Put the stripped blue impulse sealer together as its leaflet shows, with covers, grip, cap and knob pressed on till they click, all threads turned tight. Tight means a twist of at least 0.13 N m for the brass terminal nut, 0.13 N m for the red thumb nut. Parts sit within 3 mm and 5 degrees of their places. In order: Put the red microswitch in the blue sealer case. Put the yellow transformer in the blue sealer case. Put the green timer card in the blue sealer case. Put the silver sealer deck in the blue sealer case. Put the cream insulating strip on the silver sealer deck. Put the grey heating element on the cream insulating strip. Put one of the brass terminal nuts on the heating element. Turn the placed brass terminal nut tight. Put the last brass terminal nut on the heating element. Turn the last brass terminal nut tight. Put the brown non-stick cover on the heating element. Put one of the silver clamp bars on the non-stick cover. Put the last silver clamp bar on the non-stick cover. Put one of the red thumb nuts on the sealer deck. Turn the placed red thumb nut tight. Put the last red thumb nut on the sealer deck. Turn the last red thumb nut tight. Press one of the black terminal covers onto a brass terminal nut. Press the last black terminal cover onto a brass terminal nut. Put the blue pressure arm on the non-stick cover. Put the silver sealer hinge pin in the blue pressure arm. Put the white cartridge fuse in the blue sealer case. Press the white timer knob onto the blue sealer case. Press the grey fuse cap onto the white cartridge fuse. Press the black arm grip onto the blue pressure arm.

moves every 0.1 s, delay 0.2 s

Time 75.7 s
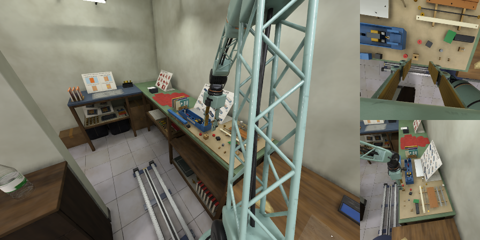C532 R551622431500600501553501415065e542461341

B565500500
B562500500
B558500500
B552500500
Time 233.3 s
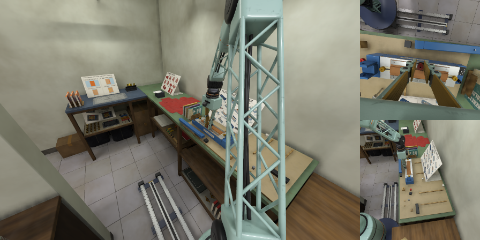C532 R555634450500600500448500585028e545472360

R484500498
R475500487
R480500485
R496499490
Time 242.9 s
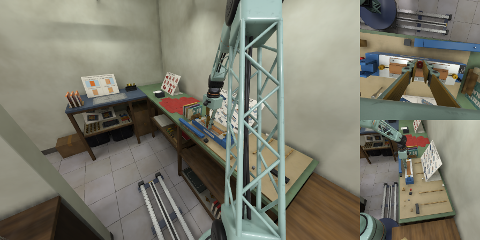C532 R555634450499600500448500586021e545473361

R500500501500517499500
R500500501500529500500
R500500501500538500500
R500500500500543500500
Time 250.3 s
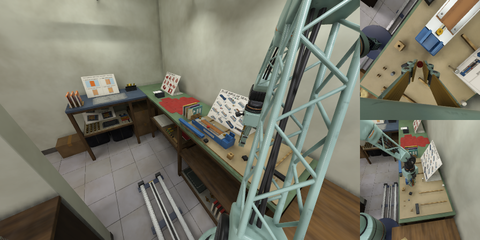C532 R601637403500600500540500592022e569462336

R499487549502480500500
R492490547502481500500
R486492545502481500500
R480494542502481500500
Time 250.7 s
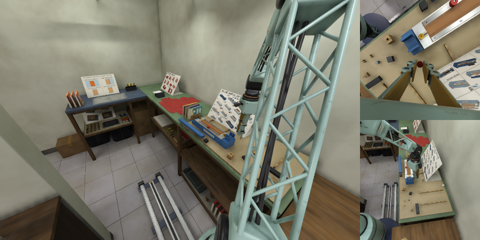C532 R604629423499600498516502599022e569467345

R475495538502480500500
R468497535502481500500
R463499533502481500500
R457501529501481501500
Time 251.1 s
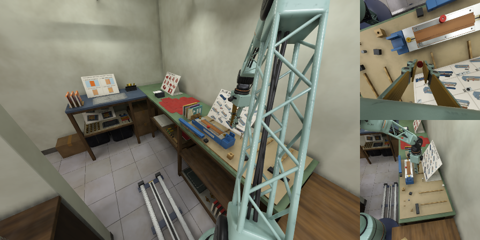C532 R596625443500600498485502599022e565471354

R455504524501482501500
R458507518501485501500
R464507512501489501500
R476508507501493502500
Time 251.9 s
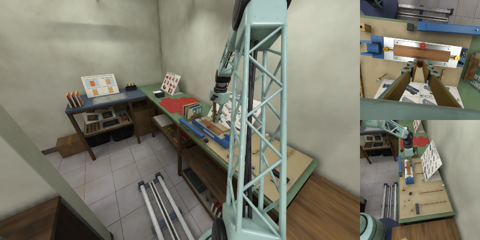C532 R569629459501600499449501586022e552476364

hold
hold
hold
hold
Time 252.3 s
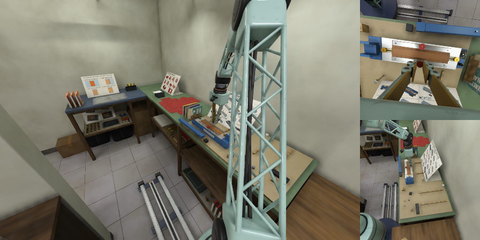C532 R568630459500600500448500586022e552476364

R500503499
R499506499
R499508500
R500507500
R500506500
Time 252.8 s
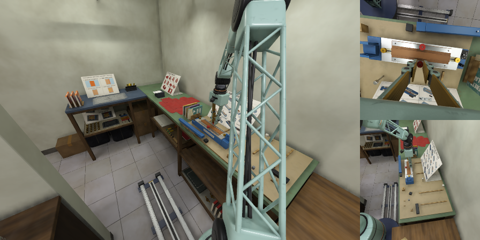C532 R568631458500600500448500586022e552476365

R500507500
hold
hold
R500501500500499500510
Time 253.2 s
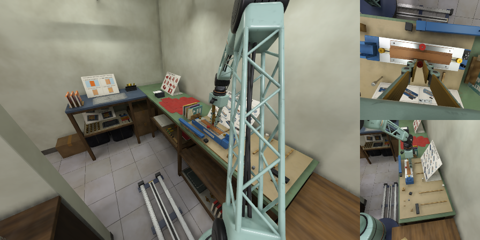C532 R568634458500600500448500586021e552477366

R500501500500500500504
R500501500500500500500
hold
hold
hold
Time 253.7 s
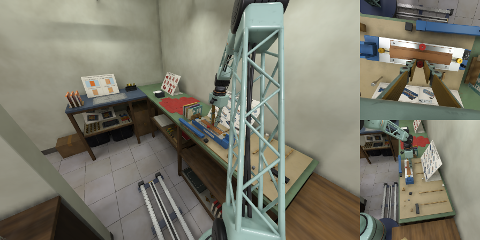C532 R568634458500600500448500586031e552477366

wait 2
R493501496
R488501492
R490501491
R500500496
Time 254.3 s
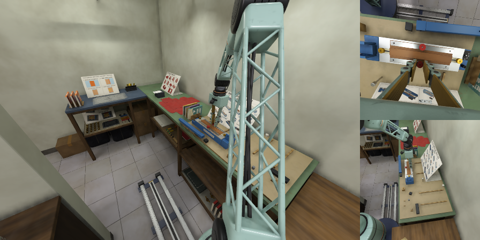C532 R567634458500600500448500585026e551477366

R515501506
R526501514
R521501515
R505500509
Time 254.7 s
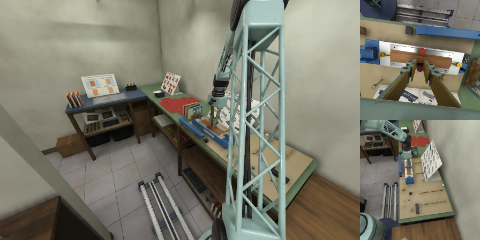C532 R565634456500600501448500585026e551476365

R485500498
R475501487
R481500485
R496500491
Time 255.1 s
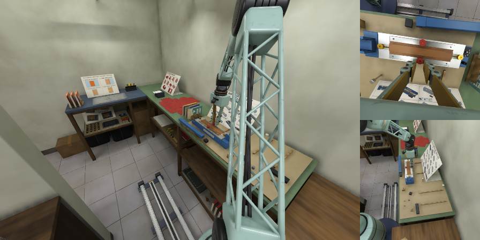C532 R569635460500600499448500585026e553479368

R516500503
R525500513
R520500515
R504500509
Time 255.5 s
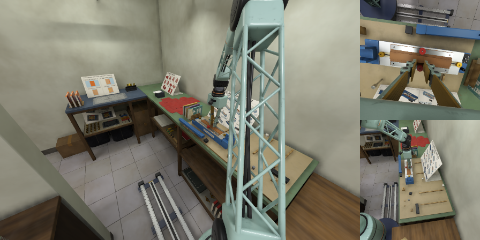C532 R567634457501600501448500585026e551476365

R485500497
R475501487
R480500485
R496500491
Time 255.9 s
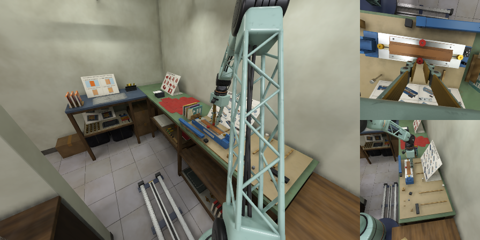C532 R569634460500600499448500585027e553478367

R516500503
R526500513
R520501515
R504500509
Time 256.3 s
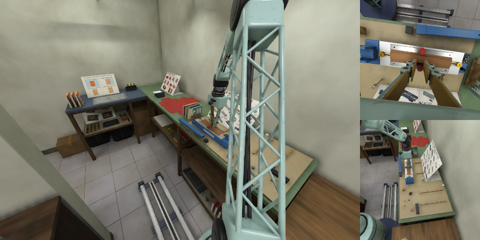C532 R566634457501600501448500585027e551476365

R485500498
R475500487
R480500485
R496500490
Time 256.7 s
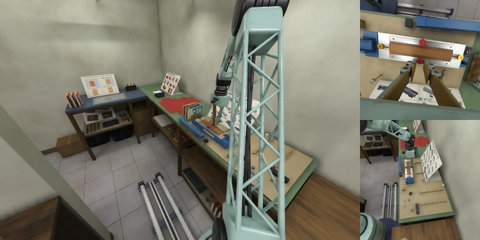C532 R569635460500600499448500585027e553479368

R515500503
R526500513
R520500515
R504500509
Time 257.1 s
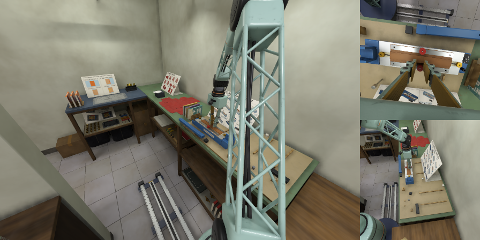C532 R566634457501600501448500585026e551476365

R485500498
R475501487
R480500485
R496500491
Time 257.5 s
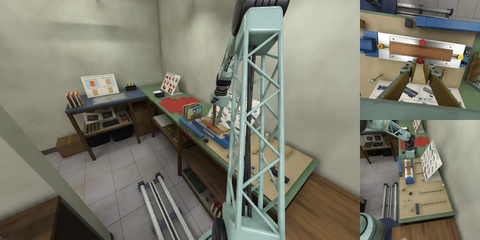C532 R569635460500600499448500585027e553479368

R515500503
R525500513
R520500515
R504500509
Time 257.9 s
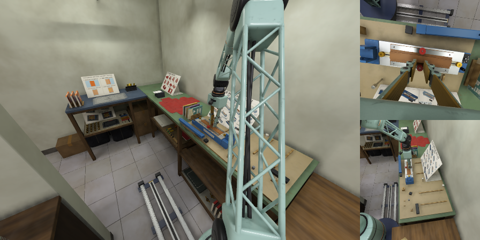C532 R565634456501600501448500585026e551476365

R485500497
R475501487
R480501485
R493500489
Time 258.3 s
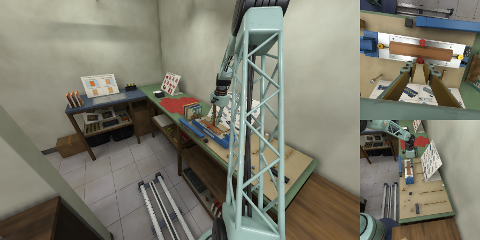C532 R569634460500600499448500585026e553479368

R501499494
hold
R501500499
hold
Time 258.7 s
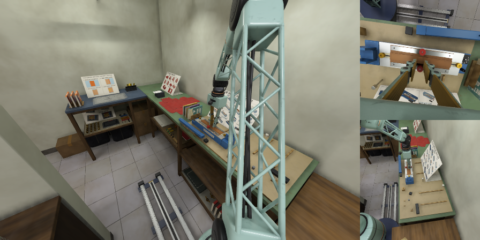C532 R565635456501600501448500585026e550476364

R503500500
R515500507
R525500514
R520501515
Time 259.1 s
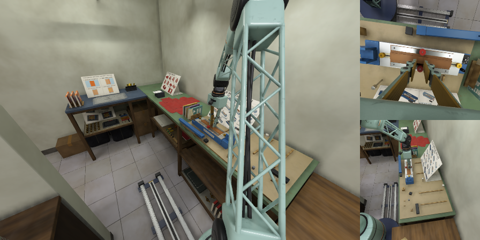C532 R565634456500600500448500585026e551476364

R504500508
R486500497
R475500487
R481500485
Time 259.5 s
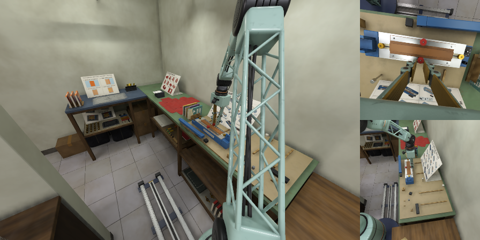C532 R571634461499600500448500585026e554479368

R496500490
R515500503
R525500513
R520500515
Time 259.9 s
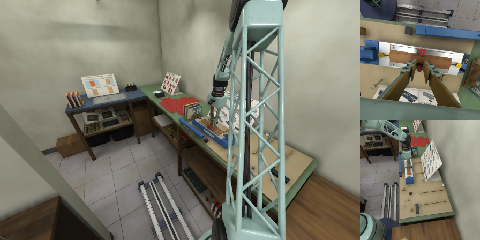C532 R565635456501600501448500585026e550476365

R505500509
R485500497
R475501487
R480500485
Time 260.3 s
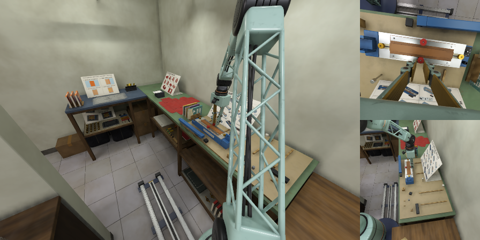C532 R571634460499600500448500585026e554479368

R496500491
R516500503
R526500513
R521501515
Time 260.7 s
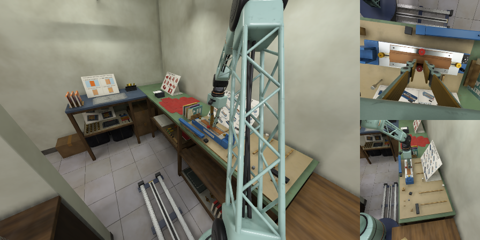C532 R565634456500600501448500585026e550476365

R505501510
R485500497
R475500487
R480499484
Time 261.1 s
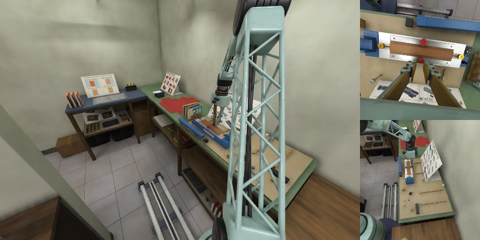C532 R571634461499600500448500585026e554479368

R496500490
R516500503
R525500513
R521501515
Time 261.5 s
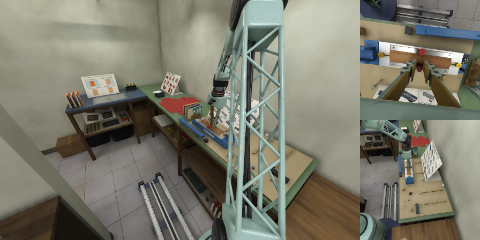C532 R565634456500600501448500585026e550476365

R505501510
R486500498
R475500487
R480500484
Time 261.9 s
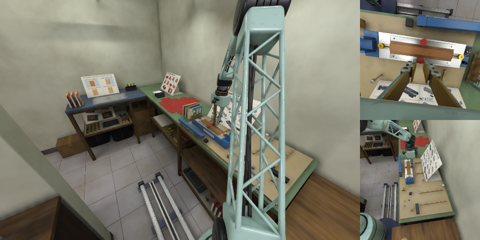C532 R571634461499600500448500585026e554479368

R493500489
R501500494
hold
hold
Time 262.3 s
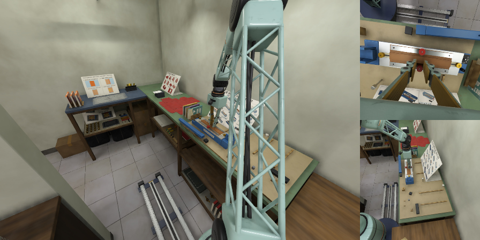C532 R565635456501600501448500585026e550476365

R506500503
R511500506
R510500506
hold
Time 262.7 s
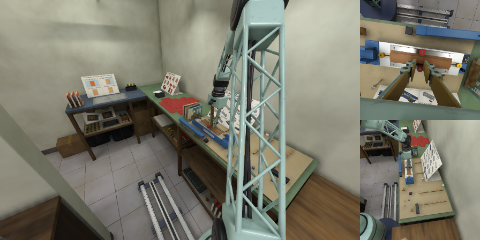C532 R565635456500600501448500585026e551476365

hold
R501500499500500500475
R501500499
hold
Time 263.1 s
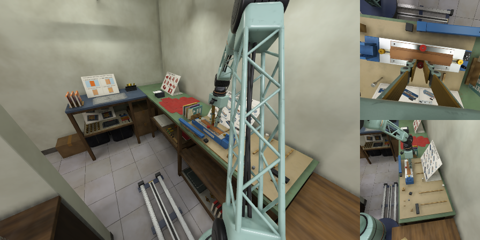C532 R567635458500600500448500585026e552477366

hold
hold
hold
R501500498499508500500
R501500498499517500500
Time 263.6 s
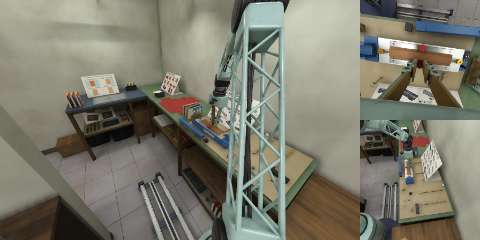C532 R567635458500600500448500585021e552477366

R502500498499529500500
R502500498499538500500
R502500497499543500500
R502500497499544499500
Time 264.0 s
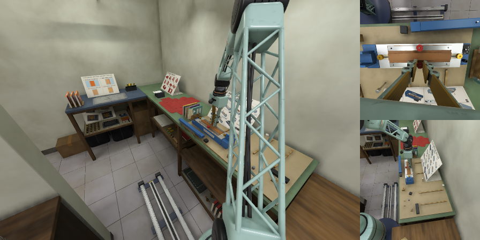C532 R567635458500600500467500595021e552477366

R502500496499544499500
R501500496499544500500
R501500496499544500500
R500500496499541500500
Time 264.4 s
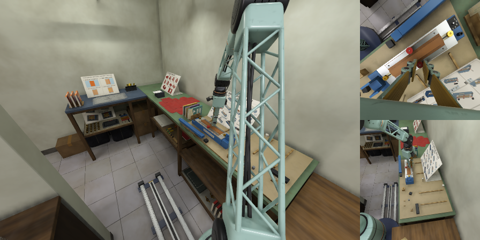C532 R567635458500600500519500598022e552477366

R499500497499536500500
R499500497499524500500
hold
R499500498499504501500
